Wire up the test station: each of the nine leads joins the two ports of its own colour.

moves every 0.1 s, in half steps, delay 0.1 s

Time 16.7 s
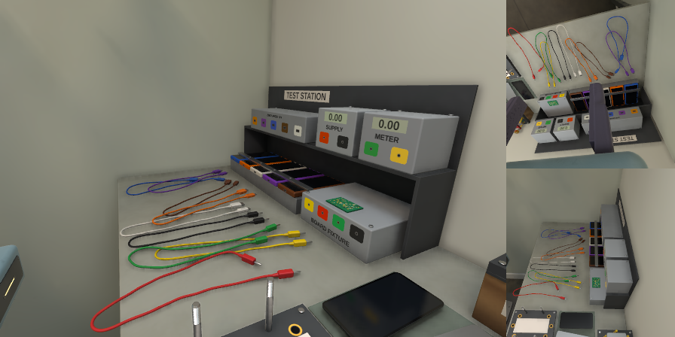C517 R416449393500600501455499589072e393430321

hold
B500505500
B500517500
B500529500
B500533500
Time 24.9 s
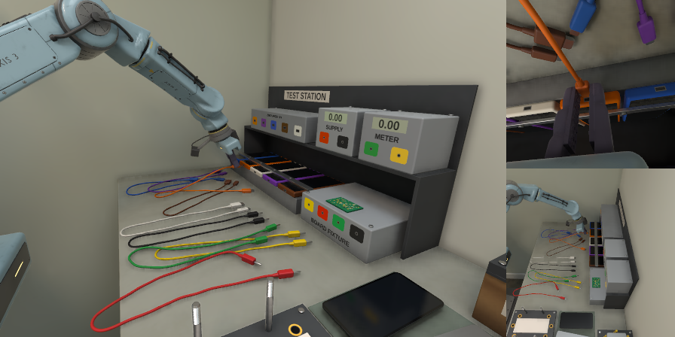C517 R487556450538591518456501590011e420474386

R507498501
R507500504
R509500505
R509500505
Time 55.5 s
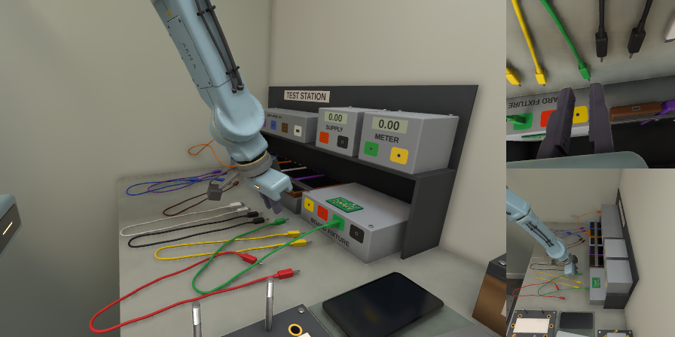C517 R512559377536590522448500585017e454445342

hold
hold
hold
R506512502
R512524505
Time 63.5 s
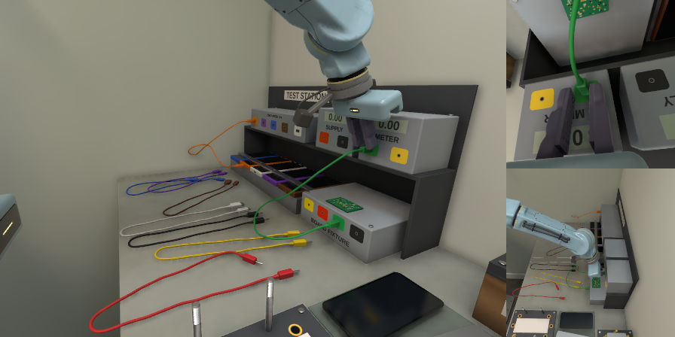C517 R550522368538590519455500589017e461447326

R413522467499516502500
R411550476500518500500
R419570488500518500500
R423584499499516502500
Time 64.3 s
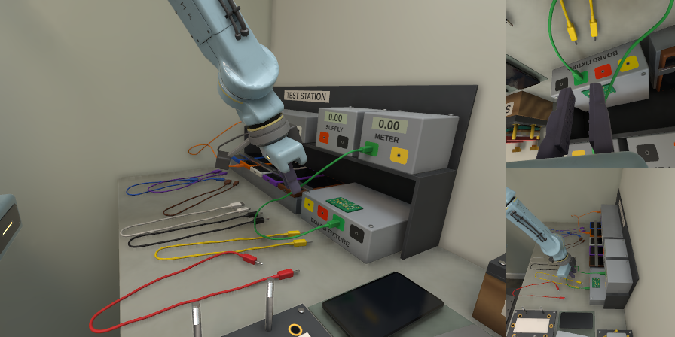C517 R518544362541591510477500597017e447436338

R503570521499508502500
R520546519
R521522512500502500500
R515508507
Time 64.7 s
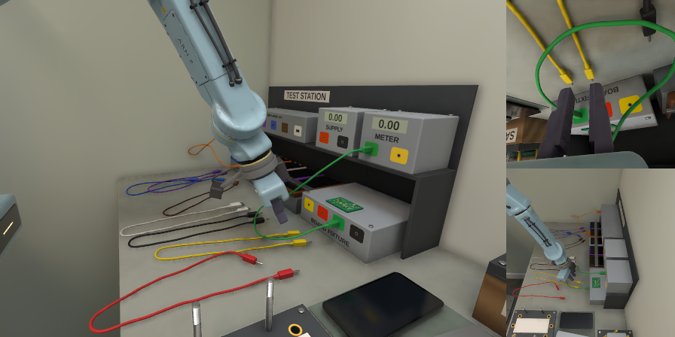C517 R516558366541591507484500599017e451445349

R507504504
hold
hold
hold
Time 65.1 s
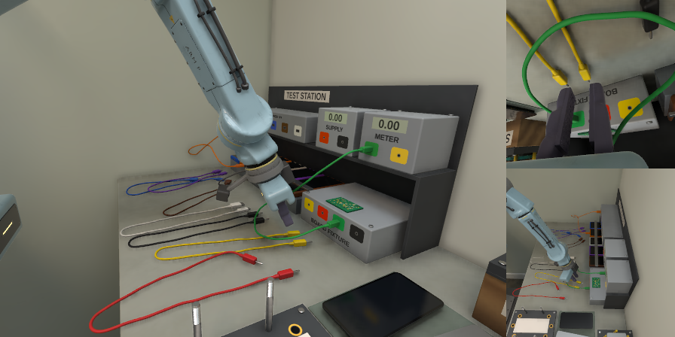C517 R518559366541591507484500599017e452447349

R504512501
R509524502
R512528502
R512524502
R510520500
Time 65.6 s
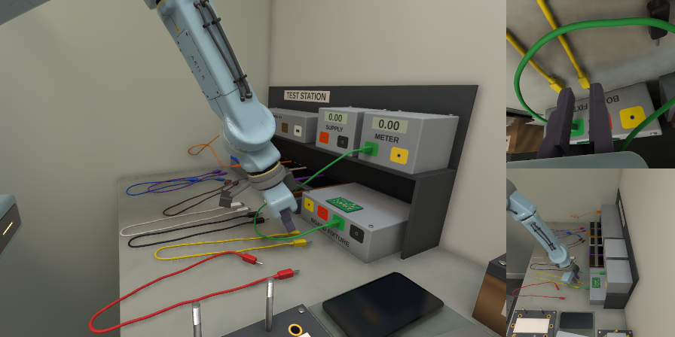C517 R520563367541591507484500599017e454450350

R509518502
R504510501
hold
hold
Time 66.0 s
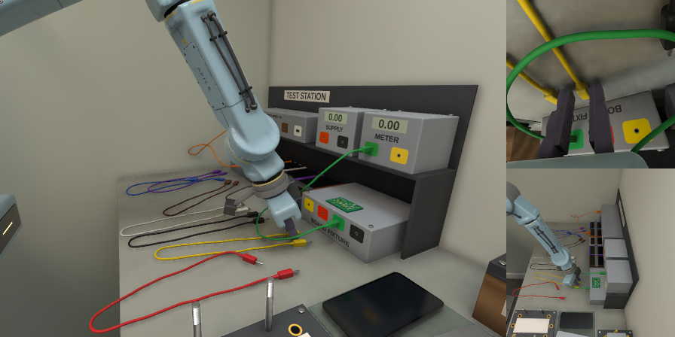C517 R522567367541591507484500599017e456454351

R500500500500502500483
hold
hold
hold
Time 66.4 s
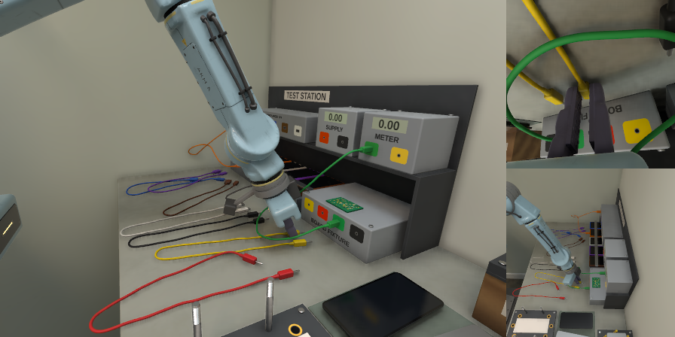C517 R522567367542591507485500599009e456454351

hold
hold
hold
hold
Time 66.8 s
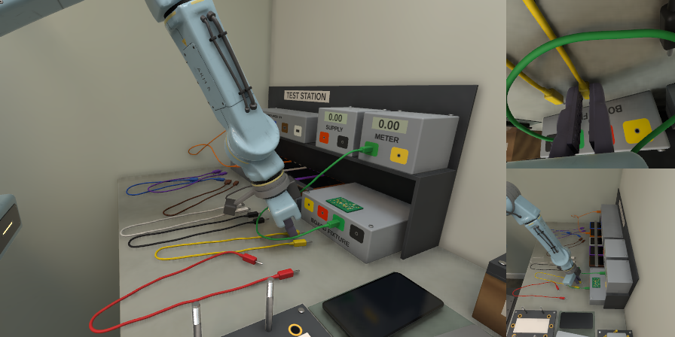C517 R522567367542591507485500599009e456454351

R491486495
R478468489500498500500
R460448483500496500500
R447444480500496500500
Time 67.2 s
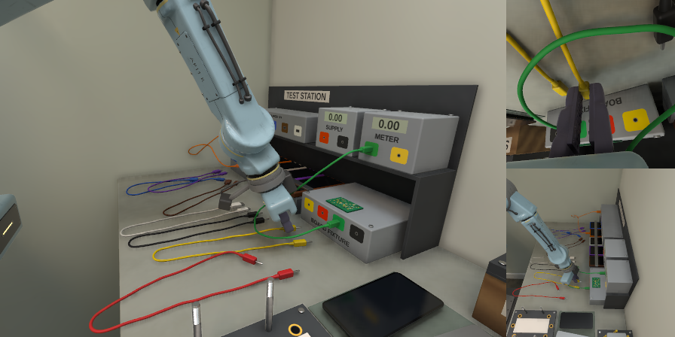C517 R518562366542591507484500599009e454450350

R453452482500496500500
R466468488
R482486493
hold
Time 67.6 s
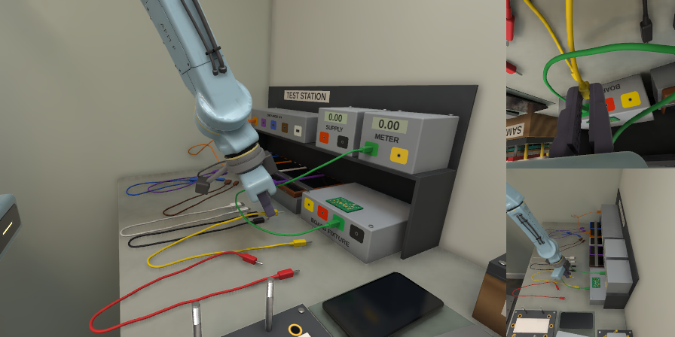C517 R510553362542591508482500598009e446439347

hold
hold
R509496515500492500500
R518492528500482500500
R531488544500472500500
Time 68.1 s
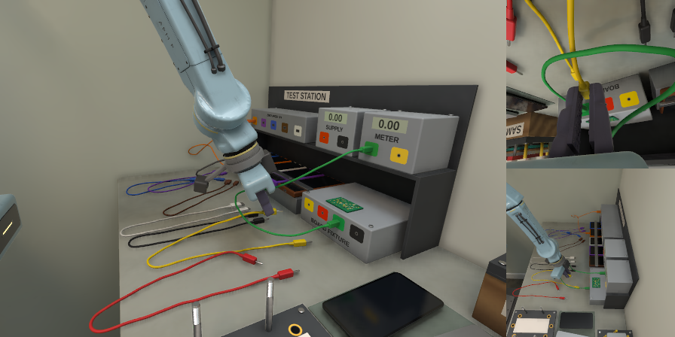C517 R510553363541591509479500598009e446439346

R540488556500468500500
R551500558500472500500
R553518549500478500500
R536530529
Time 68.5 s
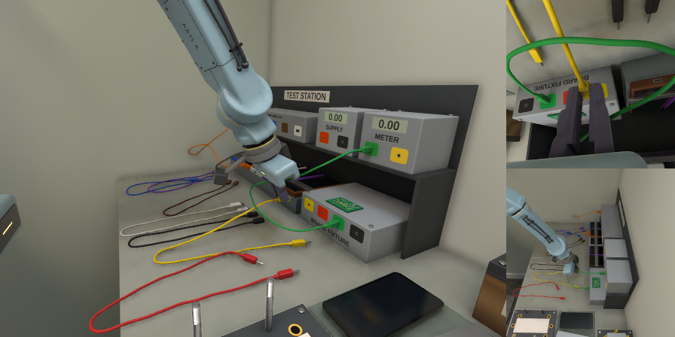C517 R518551374538591517460500591009e452443341

R512530510
R500520503501500498500
R500512500
hold
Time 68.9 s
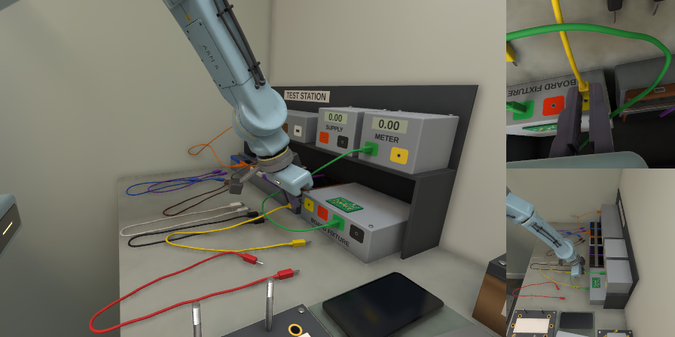C517 R523557378538591519455500589009e457449342

hold
hold
R503498497
R505498494
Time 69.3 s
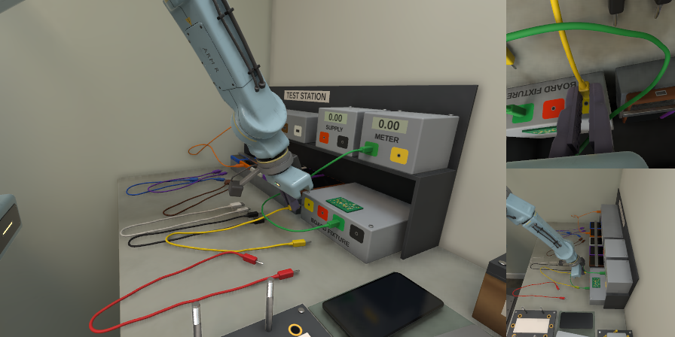C517 R523558378538591519455500589009e458450342

R508496494
R507496495
R507498498502500501500
R508500499
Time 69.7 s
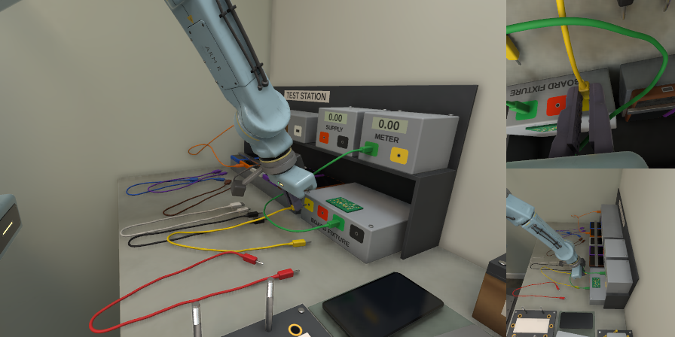C517 R524557377538591519455500589009e458450340

R509500502
R509500505
R509500505
R509500505
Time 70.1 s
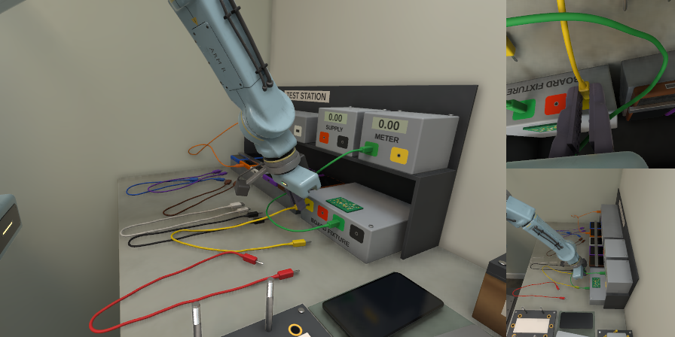C517 R526557377537591519455499589009e459451339

R509500505
R509500505
R511500506
R512500505
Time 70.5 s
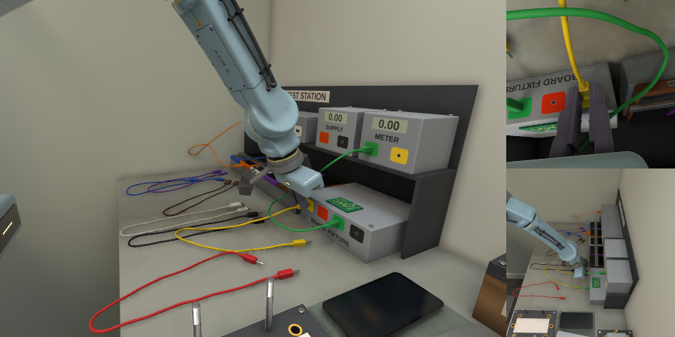C517 R528557378537591519455499589009e460452339

R512500505
R512500505
R515500507
hold
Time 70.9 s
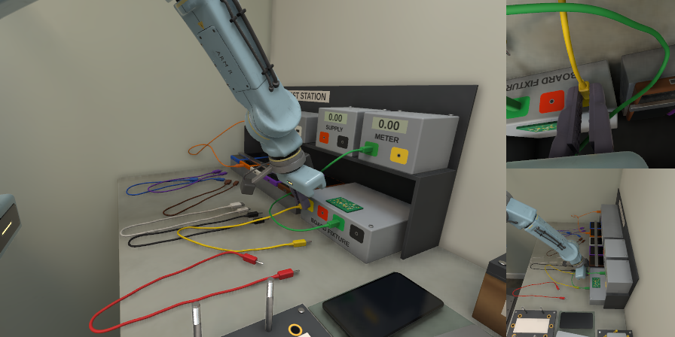C517 R528557378536591519455499589009e461453339

hold
R506500502
R500500500
R498500499
hold
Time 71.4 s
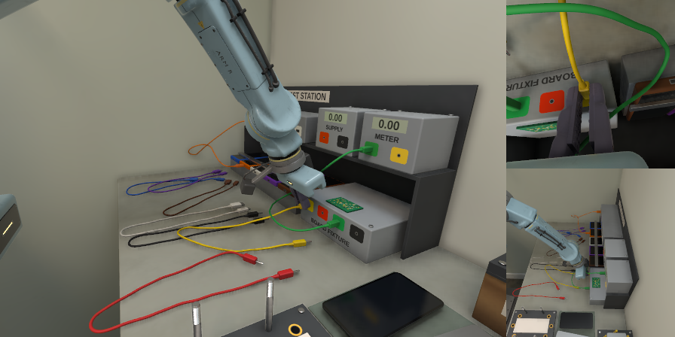C517 R528557378537591519455499589009e461452339

hold
R498500499500500500510
R498500499500500500508
hold
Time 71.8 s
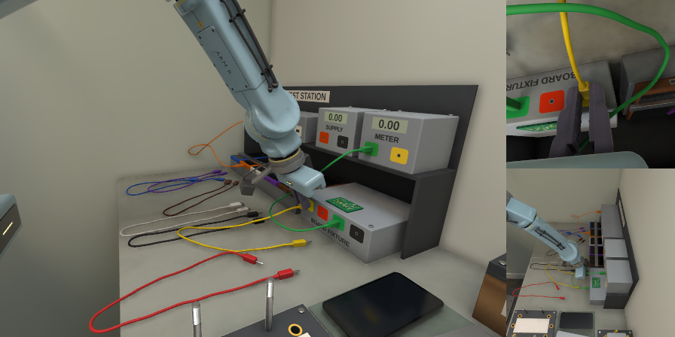C517 R528557378538591520455499589009e461452339

hold
R498498499
R496498502
R493490502
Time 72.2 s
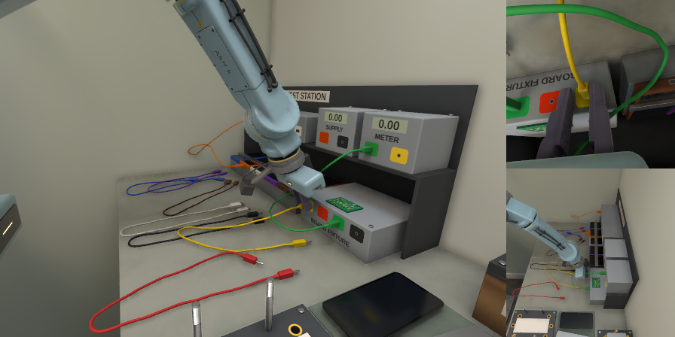C517 R528557378538591520455499589017e460452339

R488476498
R478468479500502500500
R467474449500504500500
R462488427500504500500
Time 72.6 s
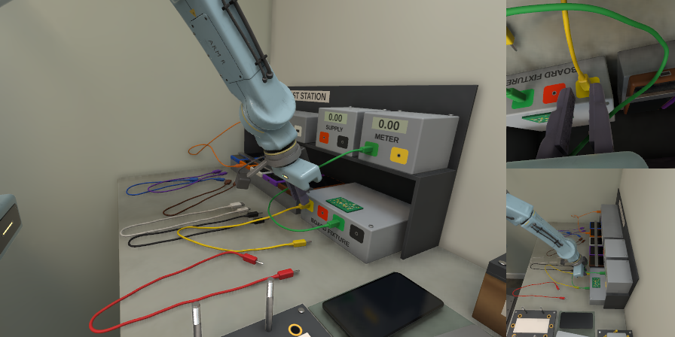C517 R525553377538591519455499590017e458448338

R461504416499506502500
R469520425499506502490
R482532444500504500500
R494532469500502500500
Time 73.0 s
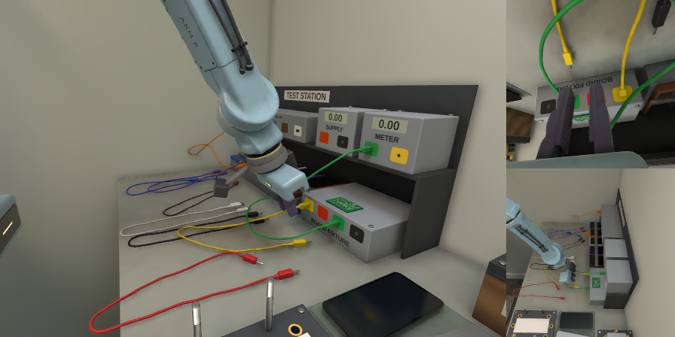C517 R517553360538591517459500591017e455441331

R503528487500502500500
R506516499
R505510504
R503504503498500499513
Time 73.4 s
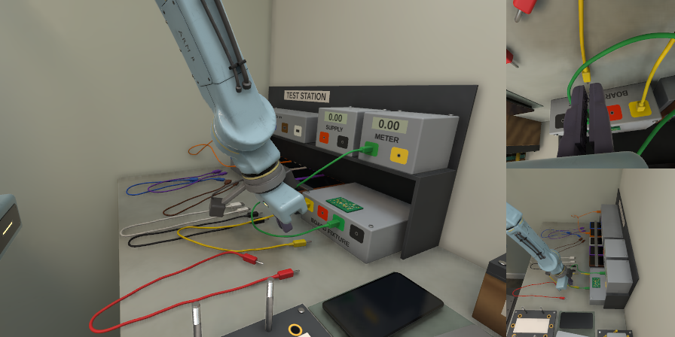C517 R517559356539591517460499592004e457444330

hold
R500500500500500500500
hold
hold
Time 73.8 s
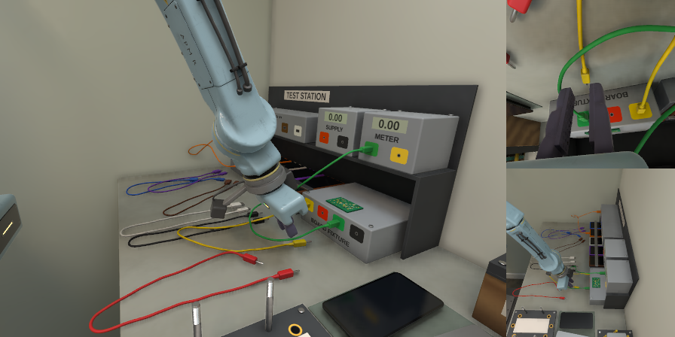C517 R518559357539591517460500592017e457445331

hold
hold
hold
R504504501500506500500
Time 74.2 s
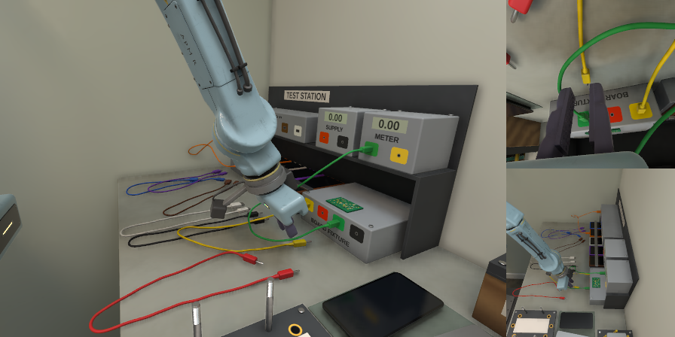C517 R518559356539591517460500592017e457445331

R509508505500512500500
R516514508500518500500
R519518508500520500500
R518522507500516500500
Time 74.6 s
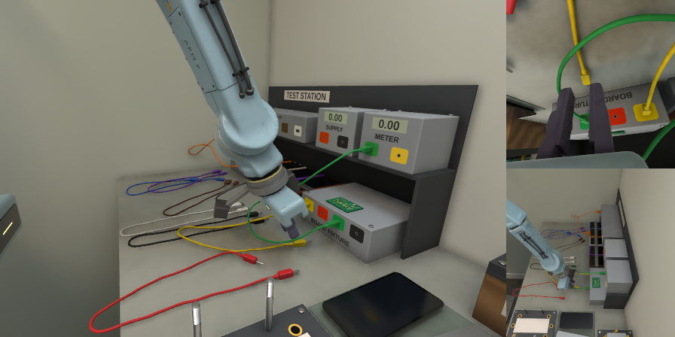C517 R519561357540591514468500595017e458446335

R515524504500510500500
R512522502
R509518502
hold
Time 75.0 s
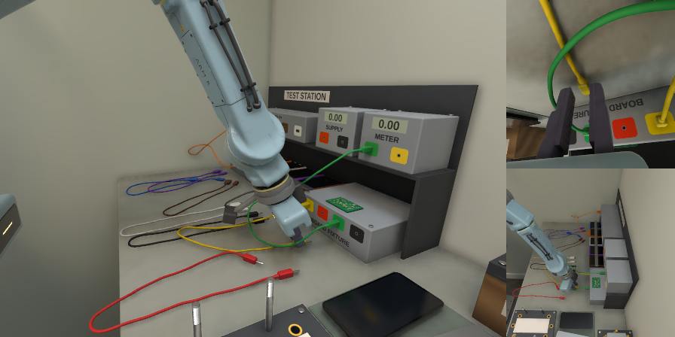C517 R522565358541591511476499597017e460451340

hold
R500500500500500500483
hold
hold
